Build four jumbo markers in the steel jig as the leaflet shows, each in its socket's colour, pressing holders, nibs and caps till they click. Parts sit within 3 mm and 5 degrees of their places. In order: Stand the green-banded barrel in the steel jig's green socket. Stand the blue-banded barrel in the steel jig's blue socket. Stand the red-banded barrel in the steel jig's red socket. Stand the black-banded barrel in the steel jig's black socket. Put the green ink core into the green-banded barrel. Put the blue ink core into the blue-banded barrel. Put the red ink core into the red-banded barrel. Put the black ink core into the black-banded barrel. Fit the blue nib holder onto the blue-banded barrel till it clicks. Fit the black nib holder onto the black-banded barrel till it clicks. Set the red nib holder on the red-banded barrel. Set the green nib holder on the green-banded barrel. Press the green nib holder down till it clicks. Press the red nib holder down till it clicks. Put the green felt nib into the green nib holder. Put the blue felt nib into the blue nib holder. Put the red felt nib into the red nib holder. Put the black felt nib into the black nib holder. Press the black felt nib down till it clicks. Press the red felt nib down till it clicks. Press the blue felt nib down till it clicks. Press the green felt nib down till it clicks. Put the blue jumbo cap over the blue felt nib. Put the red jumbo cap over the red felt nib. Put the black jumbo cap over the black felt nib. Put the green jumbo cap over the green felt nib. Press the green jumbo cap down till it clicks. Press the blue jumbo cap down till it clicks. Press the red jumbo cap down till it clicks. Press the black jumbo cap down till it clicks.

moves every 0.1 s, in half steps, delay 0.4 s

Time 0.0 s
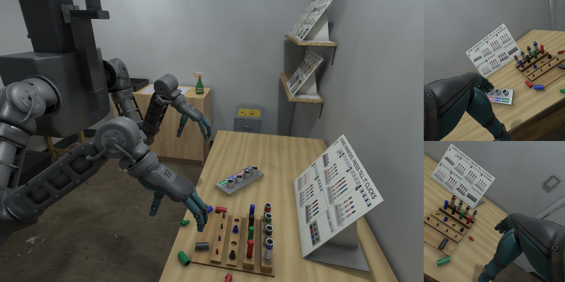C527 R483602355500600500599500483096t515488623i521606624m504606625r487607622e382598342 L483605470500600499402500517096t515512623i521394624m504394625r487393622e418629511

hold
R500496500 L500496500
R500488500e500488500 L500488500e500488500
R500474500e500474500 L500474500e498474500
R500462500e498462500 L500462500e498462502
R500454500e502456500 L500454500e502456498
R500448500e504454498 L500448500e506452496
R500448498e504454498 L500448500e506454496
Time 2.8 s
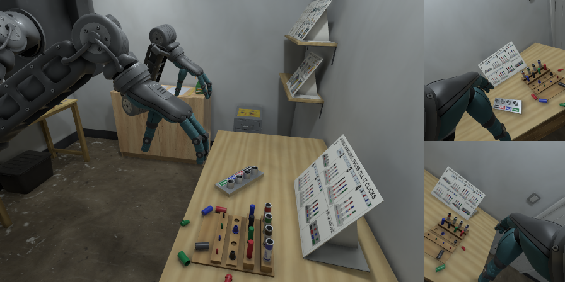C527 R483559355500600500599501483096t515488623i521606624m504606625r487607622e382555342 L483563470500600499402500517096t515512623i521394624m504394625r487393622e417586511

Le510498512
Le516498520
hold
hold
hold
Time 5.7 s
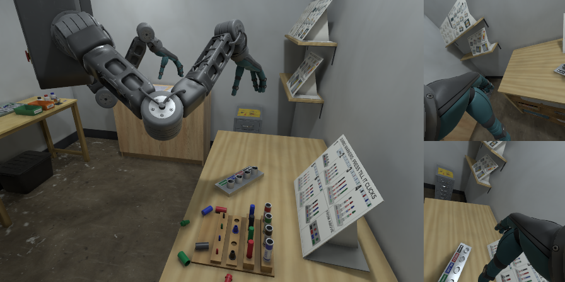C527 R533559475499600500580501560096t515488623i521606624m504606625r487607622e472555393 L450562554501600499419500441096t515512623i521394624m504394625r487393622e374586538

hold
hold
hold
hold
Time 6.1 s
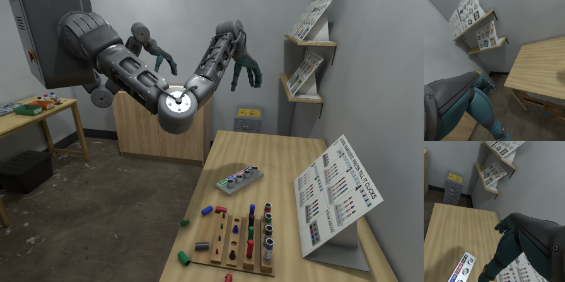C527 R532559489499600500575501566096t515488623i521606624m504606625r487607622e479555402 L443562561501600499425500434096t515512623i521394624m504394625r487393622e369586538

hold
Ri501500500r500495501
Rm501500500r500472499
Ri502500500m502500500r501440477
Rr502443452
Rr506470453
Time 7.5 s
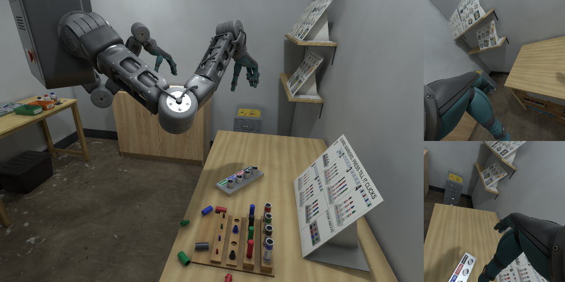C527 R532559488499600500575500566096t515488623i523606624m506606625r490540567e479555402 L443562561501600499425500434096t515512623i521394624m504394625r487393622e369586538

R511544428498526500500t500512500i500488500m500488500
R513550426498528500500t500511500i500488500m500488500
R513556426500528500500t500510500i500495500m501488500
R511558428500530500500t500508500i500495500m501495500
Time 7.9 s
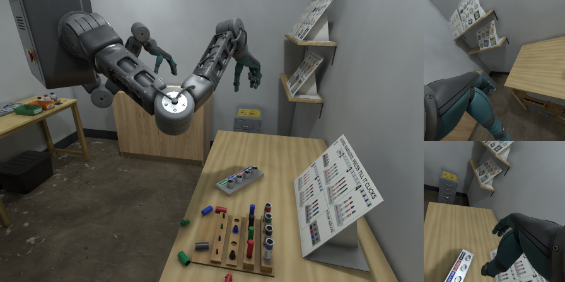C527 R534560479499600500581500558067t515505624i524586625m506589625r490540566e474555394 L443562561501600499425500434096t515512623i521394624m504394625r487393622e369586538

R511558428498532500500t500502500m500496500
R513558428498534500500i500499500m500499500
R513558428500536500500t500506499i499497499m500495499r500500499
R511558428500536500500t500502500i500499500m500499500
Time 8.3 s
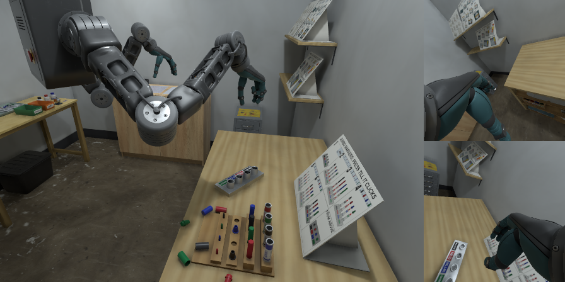C527 R536569466499600500590501543042t515518624i524573625m506575625r490540566e466559388 L443562561501600499425500434096t515512623i521394624m504394625r487393622e369586538

R511558428498536500500t500506499i500497499m500497499
R511558428498536500500t500499500i500501500m500501500
R513558430498536498500
R513560430500536498500i500502501r500500501
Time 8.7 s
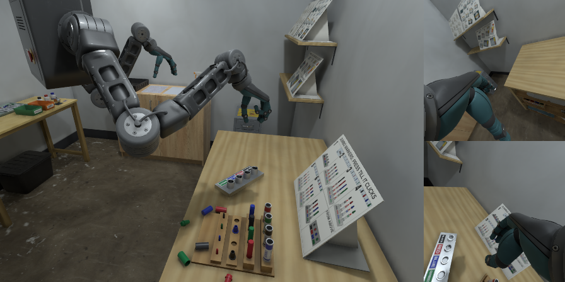C527 R539583449499600501599501517032t515523624i523570625m507570625r490540566e453566383 L443562561501600499425500434096t515512623i521394624m504394625r487393622e369586538

R511558428500534500500
R511556428500534500500e478510500
R513558428498534500500
R513558428498534500500
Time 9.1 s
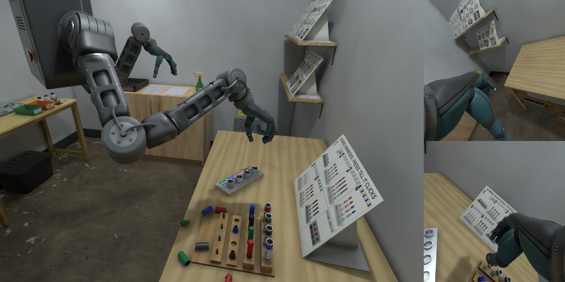C527 R542595434499600500600501491032t515524624i523570625m507570625r490540566e446571383 L443562561501600499425500434096t515512623i521394624m504394625r487393622e369586538

R511560430500532500500
R511560432500530498500
R511564436498528498500
R509564444498524500500
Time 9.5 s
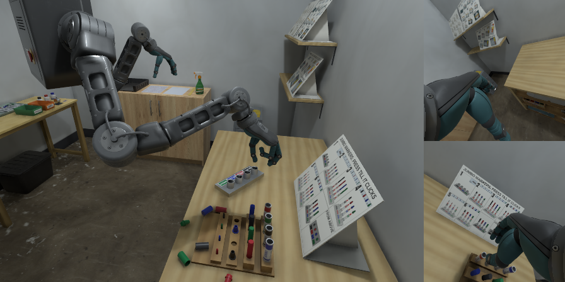C527 R544606421499600500595501469033t515523624i524571626m507571625r490540566e442572383 L443562561501600499425500434096t515512623i521394624m504394625r487393622e369586538

R507564454500522500500
R505558464500518500500
R504552476498514500500e504506510
R502544484498510500500
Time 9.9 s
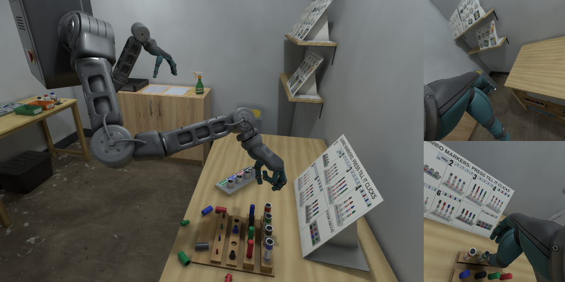C527 R547620405499600500585501447033t515523624i524571626m507571625r490540566e440576387 L443562561501600499425500434096t515512623i521394624m504394625r487393622e369586538

R502532492
R500522498500502498500
hold
hold
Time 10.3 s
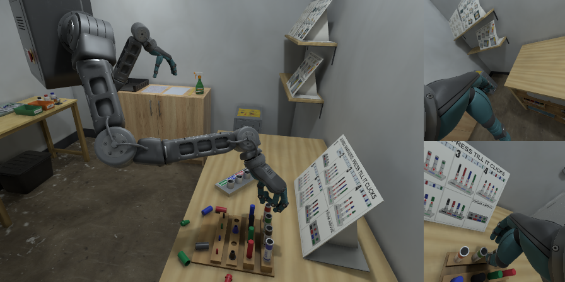C527 R548631399498600500579501438033t515523624i524571626m507571625r490540566e441577389 L443562561501600500425500434096t515512623i521394624m504394625r487393622e369586538

R500500500
hold
hold
hold
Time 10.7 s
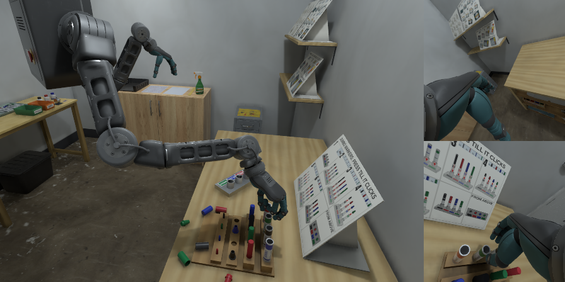C527 R548636398499600500577500436033t515523624i524571626m507571625r490540566e441578391 L443562561501600500425500434096t515512623i521394624m504394625r487393622e369586538

R500510504500500502500
R502520510502500502500
R502522508
R502520504
R500520500
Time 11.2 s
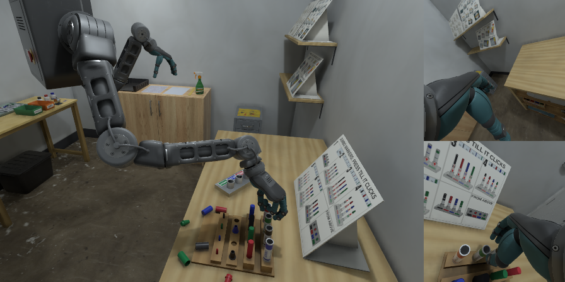C527 R548636398499600500577500436033t515523624i524571626m507571625r490540566e441578391 L443562561501600499425500434096t515512623i521394624m504394625r487393622e369586538

R500520502
R500516502
R500510500
R500504500
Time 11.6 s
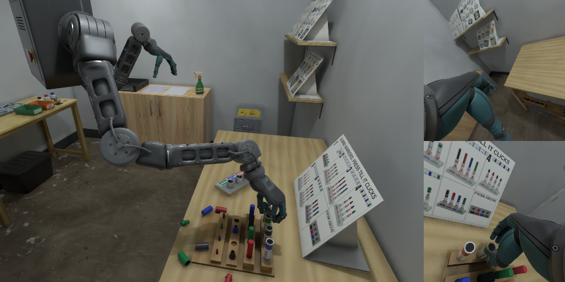C527 R548641399498600501577502436033t515523624i524571626m507571625r490540566e441579392 L443562561501600499425500434096t515512623i521394624m504394625r487393622e369586538

hold
Rt500504500i500494499m500496500
Ri500494499
Rt500504500i500495500m500496500
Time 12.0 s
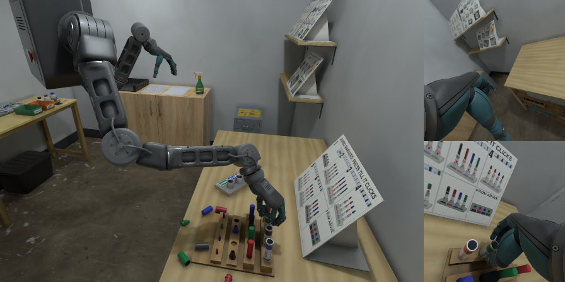C527 R548644399499600501577502436033t515523624i524571626m507571625r490540566e442580393 L443562561501600499425500434096t515512623i521394624m504394625r487393622e369586538

Rt500503500i500497500m500496500
Rt500503500i500497500m500496500
Rt500503500i500496500m500496500
Rt500504500i500496500m500496500
Ri500496500m500496500
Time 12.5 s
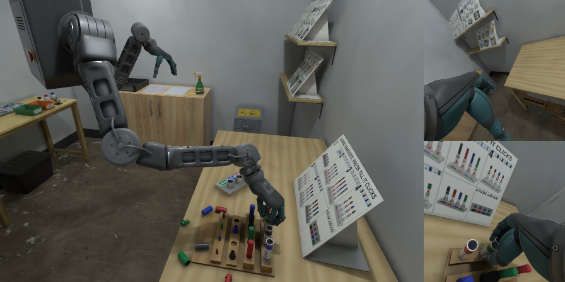C527 R548644399499600501577502436023t515527624i524565625m507566625r490540566e442580394 L443562561501600499425500434096t515512623i521394624m504394625r487393622e369586538

Rt500501500i500499500m499500500
Rt500507498i499498499m500498499r500500499
R500502500t501514496i499495498m500495497r500500497
Rt502517494i499492497m500492496
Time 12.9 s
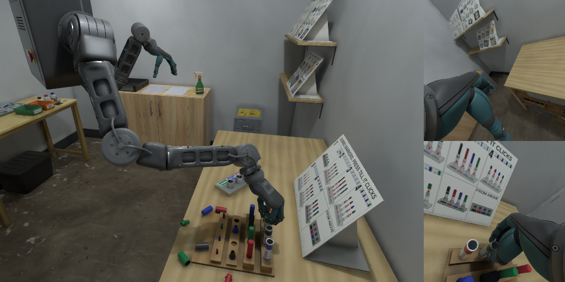C527 R548644399499600501577502436017t515530624i524561625m507562625r490540566e442580394 L443562561501600499425500434096t515512623i521394624m504394625r487393622e369586538

R500498500t502515495r500500497
R500480500t501515495i498492497r500500497
R500458500r500500497
R502440500r500500497
R500428500e502484478
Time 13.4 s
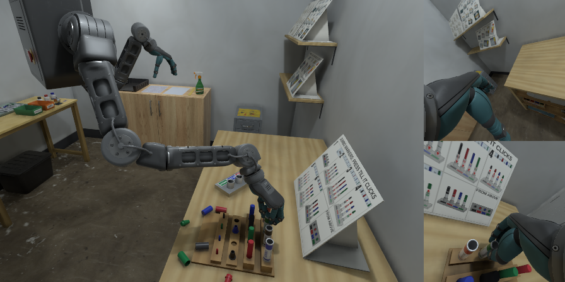C527 R548644399499600501577502436014t515532624i524561625m506561625r490541564e442580394 L443562561501600499425500434096t515512623i521394624m504394625r487393622e369586538

R500408502500498500500i499492498r500501497
R498396508500496500500
R485410538500486502500
R473432572500478502500r500501498
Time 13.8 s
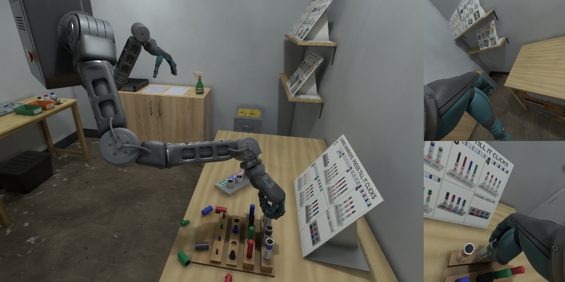C527 R548637399499600501577501436014t515532624i523561625m506561624r490541560e441579392 L443562561501600499425500434096t515512623i521394624m504394625r487393622e369586538

R464460595500472500500
R460478605500468500500e488502496
R458492607500466500500e492500496
R460496607500464500500
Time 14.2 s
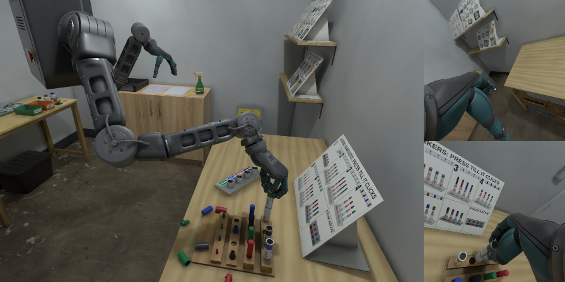C527 R547617402499600501580501440014t515532624i524561625m506561624r490542557e441576387 L443562561501600499425500434096t515512623i521394624m504394625r487393622e369586538

R460502607500462500500
R460504609502462500500
R460512607502464500500
R460520603502466500500e506506512
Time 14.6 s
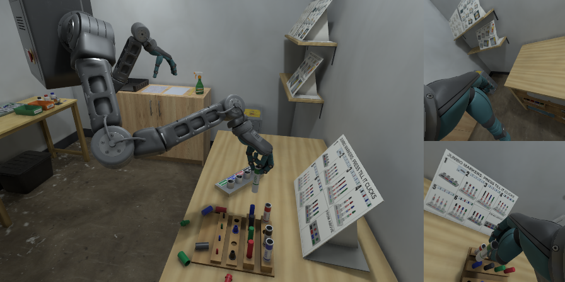C527 R539611423499600500591501459014t515532624i524561625m506561624r490542556e439576386 L443562561501600499425500434096t515512623i521394624m504394625r487393622e369586538

R462536595500468500500
R467550583500472500500
R477562558502478500500
R487562532502484500500
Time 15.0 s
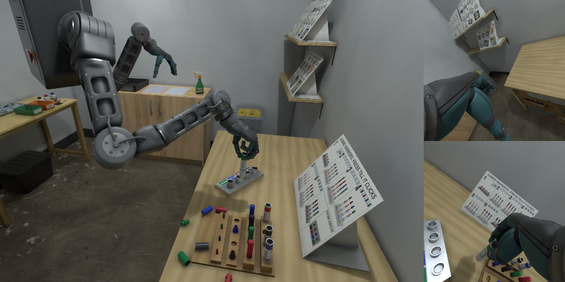C527 R530612446500600500599500484014t515532624i524561625m506561624r490542556e439578388 L443562561501600500425500434096t515512623i521394624m504394625r487393622e369586538

R496550510502490500500
R498534504
R500518500
R500506500
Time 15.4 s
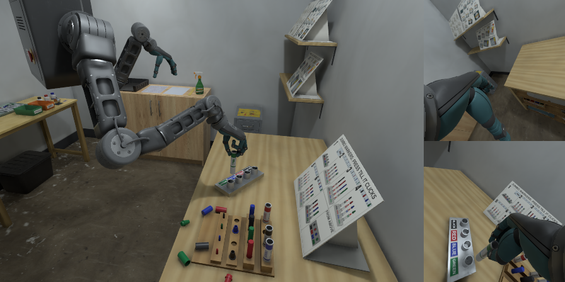C527 R523621463500600500600500505014t515532624i524561625m506561624r490542556e439580392 L443562561501600500425500434096t515512623i521394624m504394625r487393622e369586538

hold
hold
hold
R500504500502500498500
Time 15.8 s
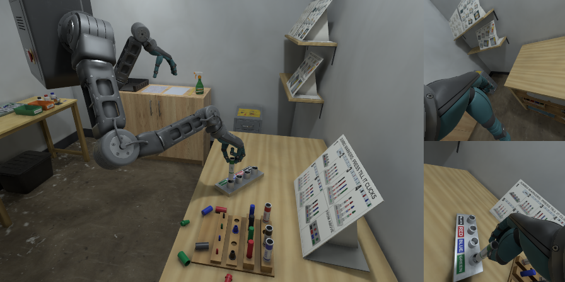C527 R522629464500600501600500509014t515532624i524561625m506561624r490542556e437581393 L443562561501600500425500434096t515512623i521394624m504394625r487393622e369586538

R500508500504500498500
R498510500504500500500
R500510500
R500510500
R500512500
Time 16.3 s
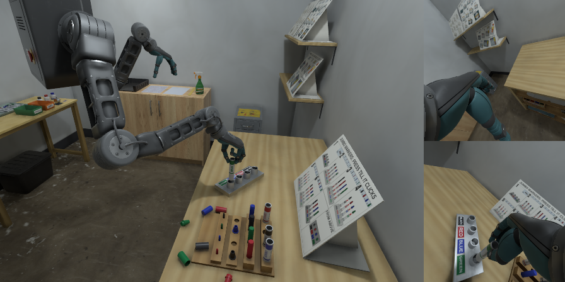C527 R523630465501600502600499509014t515532624i524561625m506561624r490542556e437581392 L443562561501600499425500434096t515512623i521394624m504394625r487393622e369586538

R500514500
R500514500
R500520500
R500526500
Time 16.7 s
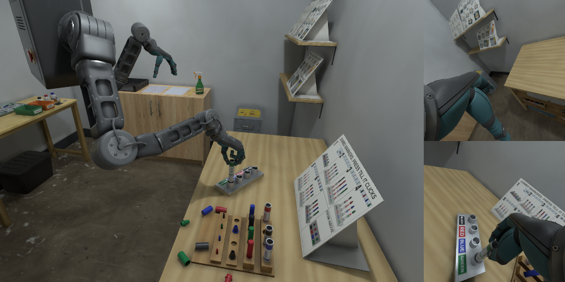C527 R522632465500600503600499509014t515532624i524561625m506561624r490542556e436581393 L443562561501600499425500434096t515512623i521394624m504394625r487393622e369586538

R500526500
R500520500
R500514498
R500510500e502498498
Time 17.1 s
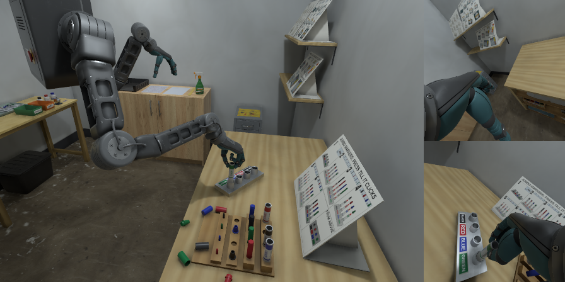C527 R522636465500600503600499509014t515532624i524561625m506561624r490542556e436582393 L443562561501600499425500434096t515512623i521394624m504394625r487393622e369586538

hold
hold
hold
hold
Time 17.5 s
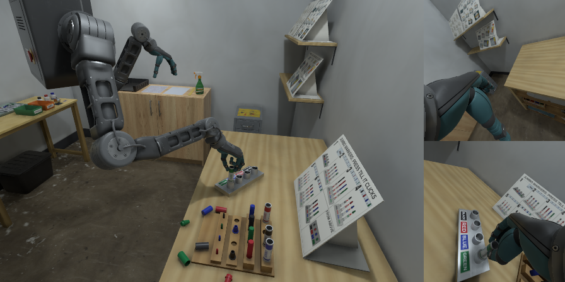C527 R522640465500600503600499509014t515532624i524561625m506561624r490542556e435582394 L443562561501600499425500434096t515512623i521394624m504394625r487393622e369586538

hold
Rt500508498i499495499m500496499
Rt500501500i500499500m500499500
Rt500498500i500502500m500502500
Rt500496500i500504500m500504500
Rt500493500i500510500m500508500r500499502
Rt500493500m500508500r500499505
Rt500496500i500505500m500505500r500499506
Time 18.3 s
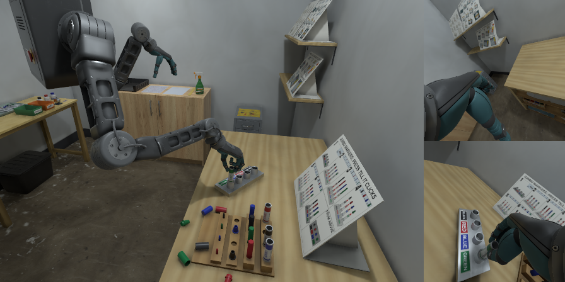C527 R522640465500600503600499509016t515530624i524561626m506562625r490542556e435582394 L443562561501600499425500434096t515512623i521394624m504394625r487393622e369586538

Rr500499506
R500484500r500499505
R500456498
R506436478500506500500r500500502
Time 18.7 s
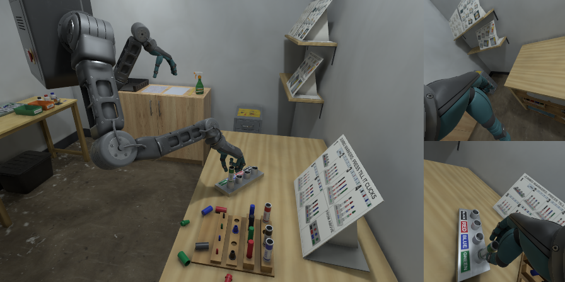C527 R522640465500600503600499509032t515523624i524571626m506570625r490541559e435582394 L443562561501600499425500434096t515512623i521394624m504394625r487393622e369586538

R513436446498512500500
R517450416498518500500
R520470400498522500500
R522486392500524500500e481478464
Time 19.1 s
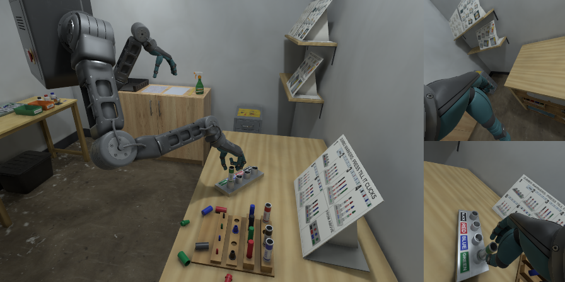C527 R522636465500600503600499509033t515523624i524571626m506571625r490540565e436581393 L443562561501600499425500434096t515512623i521394624m504394625r487393622e369586538

R524494390500526500500e483480468
R524496388498528502500
R524498390498530502500
R522500390498530500500
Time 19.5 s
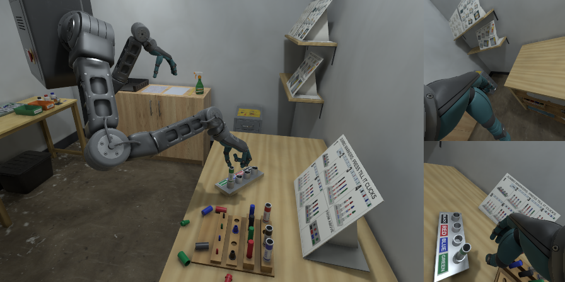C527 R526626449501600502600499497033t515523624i524571626m506571625r490540566e433577386 L443562561501600499425500434096t515512623i521394624m504394625r487393622e369586538

R522500390498530500500
R522500390498528500500e498490488
R524498390498528500500e504488488
R524500390498528500500e508490492
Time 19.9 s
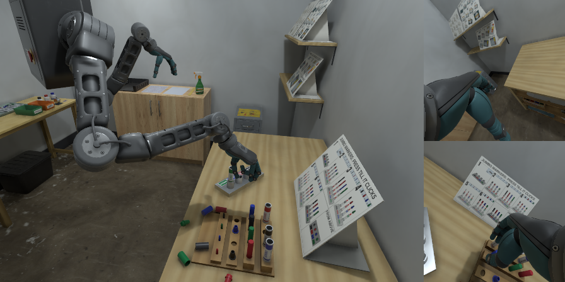C527 R532625423500600502597500475033t515523624i524571626m506571625r490540566e429574380 L443562561501600499425500434096t515512623i521394624m504394625r487393622e369586538

R524502392500528502500
R522508394500524502500
R522516398498522500500
R517530414498518500500
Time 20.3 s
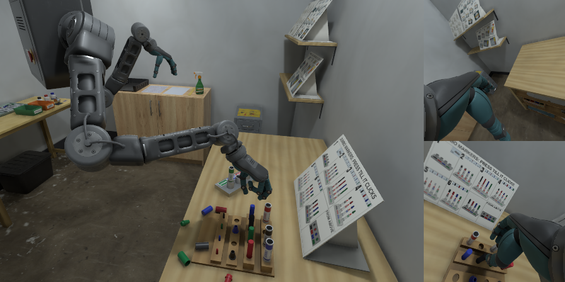C527 R536625403500600501591500458033t515523624i524571626m506571625r490540566e429572378 L443562561501600499425500434096t515512623i521394624m504394625r487393622e369586538

R513542442498514500500
R507544468498510500500
R502538488
R500524498e502502502
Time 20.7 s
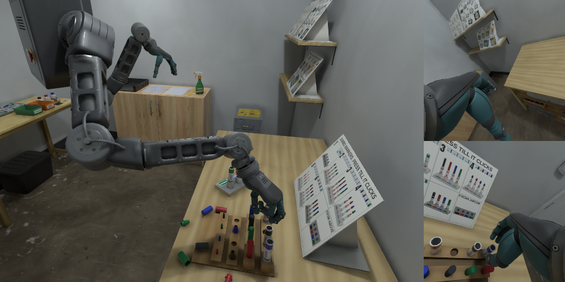C527 R541627381499600501581501442033t515523624i524571626m506571625r490540566e431571378 L443562561501600499425500434096t515512623i521394624m504394625r487393622e369586538

hold
R500502500
hold
hold
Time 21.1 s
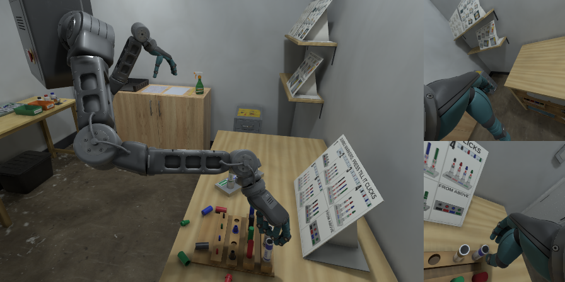C527 R543636372499600500577501436033t515523624i524571626m506571625r490540566e434572380 L443562561501600500425500434096t515512623i521394624m504394625r487393622e369586538

hold
R502510504
R506520508502500500500
R504522506
R502518502
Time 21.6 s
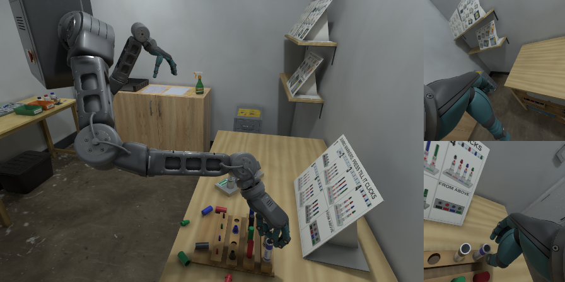C527 R543637372499600500577501436033t515523624i524571626m506571625r490540566e434572380 L443562561501600499425500434096t515512623i521394624m504394625r487393622e369586538

R500520500
R500522502
R500516502
R502510500
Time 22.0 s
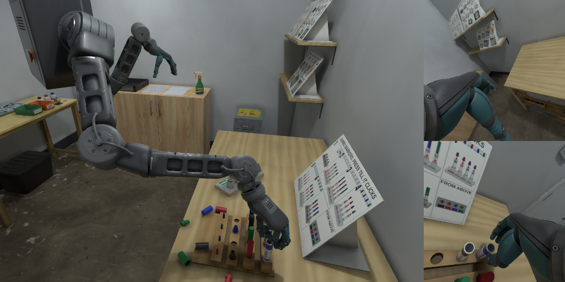C527 R544640373499600501577501436033t515523624i524571626m506571625r490540566e435573381 L443562561501600500425500434096t515512623i521394624m504394625r487393622e369586538

hold
hold
hold
Rt500504501i500494500m500496501
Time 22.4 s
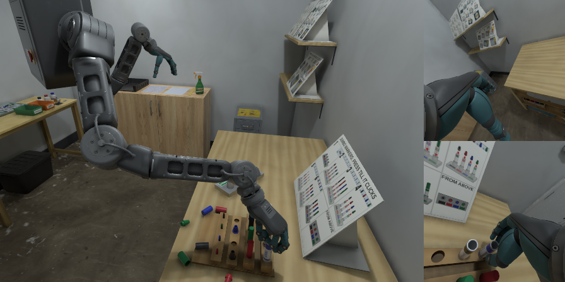C527 R544644374499600501577501436033t515523624i524571626m506571625r490540566e436574383 L443562561501600500425500434096t515512623i521394624m504394625r487393622e369586538

hold
Rt500505500i500494500m500495500
Rt500506500i500494500m500494500
Rt500506500i500494500m500494500
Rt500505500i500494500m500494500
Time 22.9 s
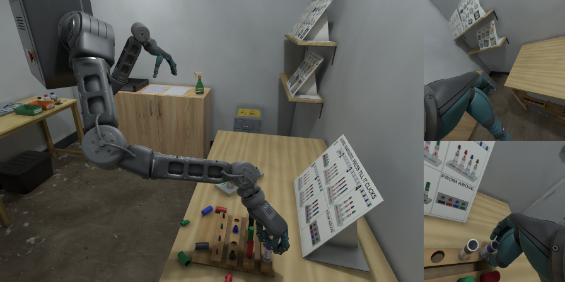C527 R544644374499600501577501436031t515523624i524569626m506570625r490540566e436574383 L443562561501600499425500434096t515512623i521394624m504394625r487393622e369586538

Rt500502499i500498499m500499499
Rt500508497i499496498m500497498r500500499
Rt501515495i499494497m499494497r500500497
Rt502519494i498491497m499491497
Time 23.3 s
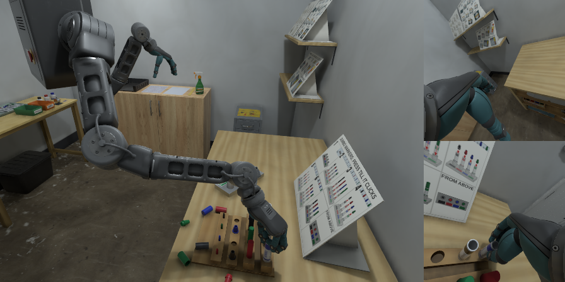C527 R544644374499600501577501436017t515530625i524561626m506563626r490540566e436574383 L443562561501600499425500434096t515512623i521394624m504394625r487393622e369586538

R500490500r500500497
R500470500t502517495r500500497
R500448500m500492496r500500497
R500434500r500500497
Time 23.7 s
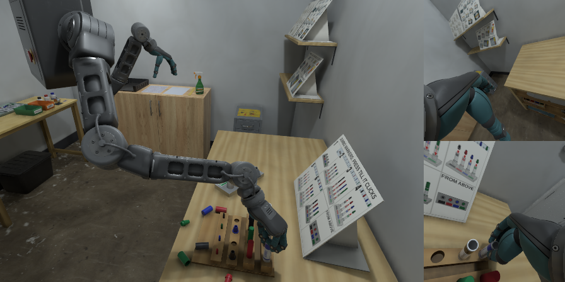C527 R544644374499600501577501436015t515531624i524560625m506562625r490540565e436574383 L443562561501600499425500434096t515512623i521394624m504394625r487393622e369586538

R500420500e494478474
R500402500r500501497e498472472
R500392508500498500500e498474474
R497400530500494500500
